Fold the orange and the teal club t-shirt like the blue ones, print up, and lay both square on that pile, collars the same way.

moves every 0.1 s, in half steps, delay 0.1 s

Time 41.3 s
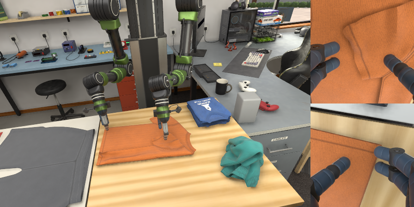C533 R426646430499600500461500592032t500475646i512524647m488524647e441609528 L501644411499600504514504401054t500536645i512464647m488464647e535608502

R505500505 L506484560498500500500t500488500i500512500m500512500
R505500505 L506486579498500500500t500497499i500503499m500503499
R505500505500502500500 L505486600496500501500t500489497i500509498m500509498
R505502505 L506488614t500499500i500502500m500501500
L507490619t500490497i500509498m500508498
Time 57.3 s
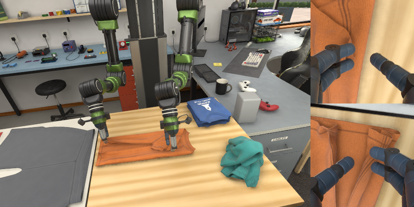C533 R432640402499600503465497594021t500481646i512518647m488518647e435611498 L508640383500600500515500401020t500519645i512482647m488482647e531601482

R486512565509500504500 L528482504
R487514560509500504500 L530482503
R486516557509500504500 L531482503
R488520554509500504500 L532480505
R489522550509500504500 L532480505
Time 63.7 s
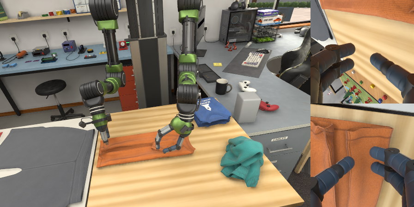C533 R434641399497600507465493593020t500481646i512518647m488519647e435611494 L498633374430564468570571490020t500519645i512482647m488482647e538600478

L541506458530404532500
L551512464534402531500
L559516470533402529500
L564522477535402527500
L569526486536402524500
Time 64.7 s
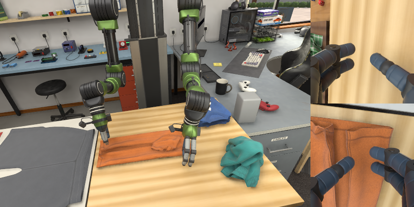C533 R434641399497600507465493593020t500481646i512518647m488519647e435611494 L522642363484572433484565574020t500519645i512482647m488482647e541597474

L536508522530412524500
L526504525528414524500
L519502528528418524500
L514500534530424524500
L509498537532428523500
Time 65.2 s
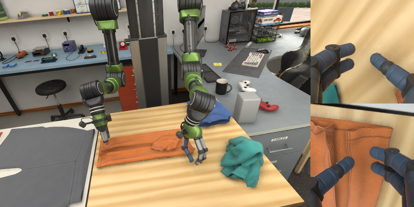C533 R434641399497600507465493593020t500481646i512518647m488519647e435611494 L530645368509585449432543560020t500519645i512482647m488482647e542597472

L503498538532432523500
L497496540534436523500
L493496541534440521500
L489494540533446519500
L486492538531450517500
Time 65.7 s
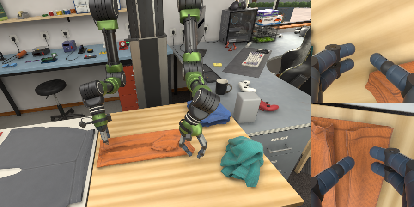C533 R434641399497600507465493593020t500481646i512518647m488519647e435611494 L530645376513596475406519527020t500519645i512482647m488482647e543596471

L485490534528456516500
L485488532526460516500
L486488530524464515500
L485488526524470513500
L489490523521474510500
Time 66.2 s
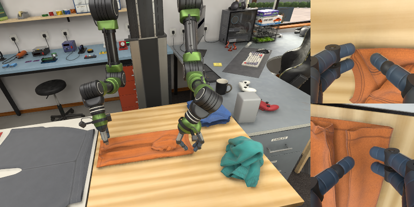C533 R434641399497600507465493593020t500481646i512518647m488519647e435611494 L527643383505600498400505498020t500519645i512482647m488482647e544596471

L488490519516480509500
L491492514513482505500
L493492512509488504500
L496494507507492503500
hold
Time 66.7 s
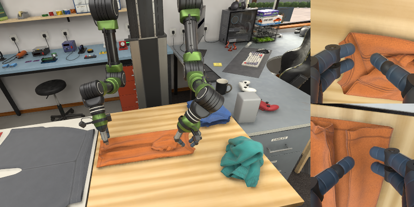C533 R434641399497600507465493593020t500481646i512518647m488519647e435611494 L525641387499599511401501483020t500519645i512482647m488482647e544595470

L501498504500498502500
hold
hold
hold
R512494506498496500500t500497500i500503500m500502500 L500500502t500503500i500496500m500496500
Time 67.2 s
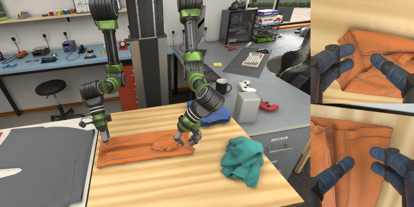C533 R434641399497600507465493593020t500481646i512518647m488519647e435611494 L525641387498599512402500482020t500519645i512482647m488482647e544595470

R523492509498492500500t500494500i500505500m500505500 Lt500505500i500494500m500494500
R538488514496486501500t500495500 Lt500505500
R547486516496484501500 L500500502
R558484519496480501500
R565484522496476501500 L500502502
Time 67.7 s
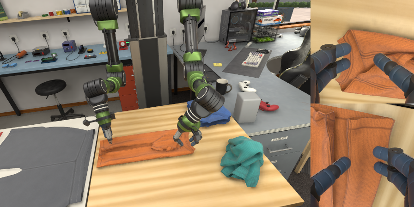C533 R439640401496600505460494591030t500476646i512523647m488523647e435611496 L525641387498599512402500482030t500524645i512477647m488477647e544595470

R571484524494474501500
R578484525494472499500 L500502502
R584484526494470499500 L500502502
R589486529494468499500 L500502502
R595490527494466499500 L500502502
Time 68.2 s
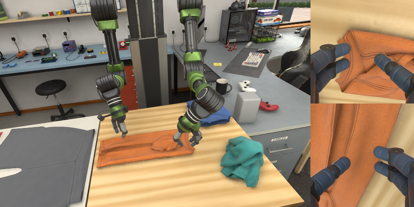C533 R453637405495600500444497583031t500476646i512523647m488523647e436611500 L525642387498599512402500482031t500525645i512476647m488476647e544595470

R597492527496464499500 L500502502
R600494524496464501500 L500504502
R602494524496464501500
R604498523496464501500 L500504502
R603500521496464501500
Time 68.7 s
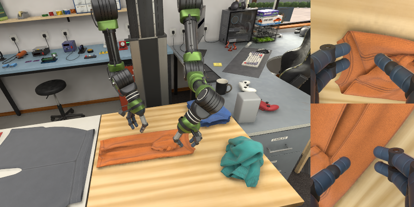C533 R473635410495600496425499566031t500476646i512523647m488523647e437611500 L525643387498599512402500482031t500525645i512476647m488476647e544595470

R603506519498464500500 L500504502
R603510519498464500500
R601514518498466500500 L500504502
R597518519496466501500
R592520516496468499500 L499502502
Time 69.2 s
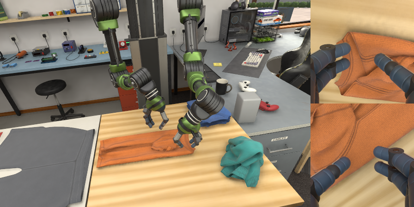C533 R494637414495600492411499545031t500476646i512523647m488523647e441611496 L525644387498599512402500482031t500525645i512476647m488476647e544595470

R586522517498470499500 L499502502
R581522514498472499500 L499502502
R575522513498474500500
R567522513498476500500 L500502502
R560520511498480499500
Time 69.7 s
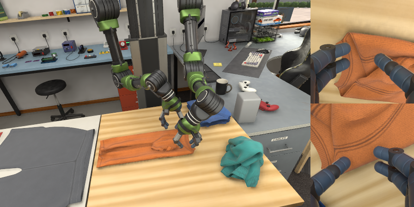C533 R512641416496599490403499526031t500476646i512523647m488523647e446610492 L525645387498599512402500482031t500525645i512476647m488476647e544595470

R550518511498482499500
R539516509498486499500
R526510506
hold
hold
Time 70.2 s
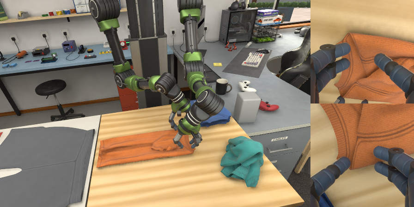C533 R522645418498599488401499514031t500476646i512523647m488523647e450609490 L525645387498599512402500482031t500525645i512476647m488476647e544596471

hold
R499498502
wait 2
R500502502500500502500 L499504502
R500506500501500504500 L500508502
R502510500501500506500 L500512502
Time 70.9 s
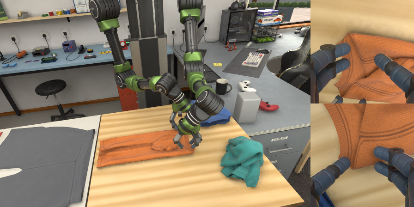C533 R523646418497599488401499513031t500476646i512523647m488523647e450609490 L525645388498599512402500482031t500525645i512476647m488476647e544596471

R504514499502500508500 L502516501500500502500
R504516501502500510500 L502518501
R504518501500502510500 L503520503499500502500
R504518501500502510500 L503520503499500502500
R504518501500502510500 L503520503
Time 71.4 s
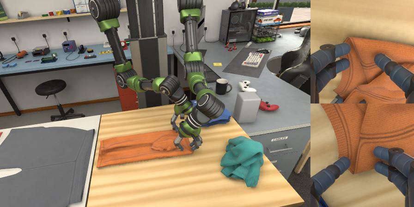C533 R523649418491599489401493514031t500476646i512523647m488523647e452608488 L525649387497599512402499482031t500525645i512476647m488476647e545596471

R502514500500500510500 L500518502
R502512501 L500514502500500502500
R502506501501500504500
R500504502
Rm500500499
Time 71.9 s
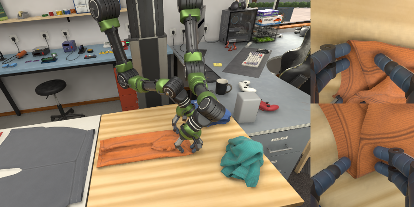C533 R524651418486598489402488514030t500476645i512523647m488524647e454607487 L526652388495599512402497482031t500525645i512477646m488476647e545596471

Rt500499500
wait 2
R494502501t500504500i500494499m500496500 L496502501t500495500i500504500m500505500
R490502502i500494500 L492502502
R486502503 L488502501t500495500i500504500m500505500
R484502504t500504500i500495500m500496500 L486500501t500495500i500504500m500505500
R484500504t500504501i500495500m500496501 L485500499t500495500i500504500m500505500
